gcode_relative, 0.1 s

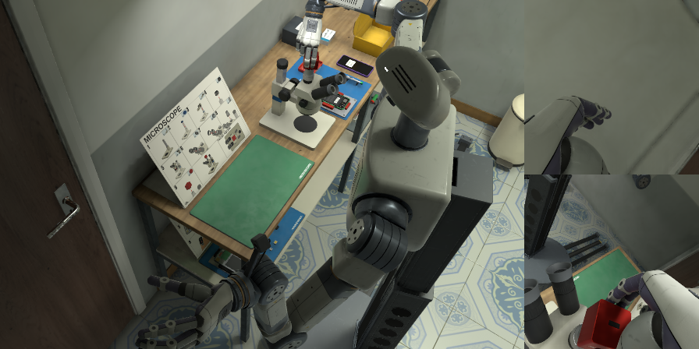R 356 -578 1137, 0 -1 -100, -7 100 -1, 49, tips 15 13 125, 24 76 126, 6 80 126, -10 40 66, -21 39 59. L 416 524 1480, 95 27 17, 31 -88 -35, 96, tips 15 12 123, 21 -106 124, 4 -106 125, -13 -107 122, -28 -104 102. Base. Camera 187 784 2241, 14 -59 -79, -96 -27 4

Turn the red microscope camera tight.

T1 G91 G1 X0.3 Y-0.2 Z-0.3 A0.0 B0.2 C-11.6 S33.8
T1 M100 (index) 0.3 -2.5 -0.4
